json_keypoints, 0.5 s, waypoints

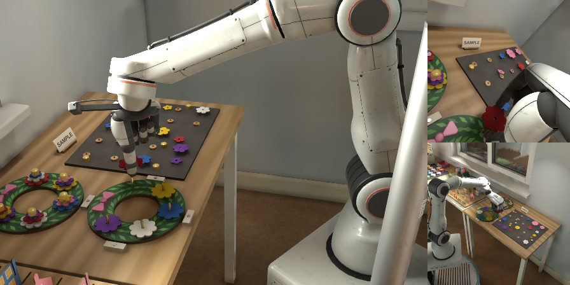R 535 272 76, 1 0 -100, 87 -49 1, 32, tips 21 29 177, 21 102 178, 9 62 99, -14 58 88, -31 57 80. Base. Camera -297 754 683, 64 -57 -52, -67 -74 -2
{"arm": {"points": [533.8, 272.5, 196.0, 512.2, 285.2, 75.9, 557.3, 259.7, 76.2], "thumb": [21.3, 29.2, 176.5], "index": [21.2, 102.3, 178.3], "middle": [8.8, 62.3, 99.1], "ring": [-14.1, 57.9, 88.0], "little": [-30.6, 56.9, 79.6]}, "base": [0.0, 0.0, 0.000]}

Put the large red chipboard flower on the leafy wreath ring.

{"arm": {"points": [521.3, 283.6, 188.4, 505.7, 292.7, 68.4, 537.9, 274.6, 68.5], "thumb": [21.5, 34.1, 175.9], "index": [21.2, 96.7, 177.8], "middle": [8.7, 62.4, 99.3], "ring": [-14.3, 58.2, 88.2], "little": [-30.2, 56.8, 80.1]}, "base": [0.1, 0.3, 0.000]}
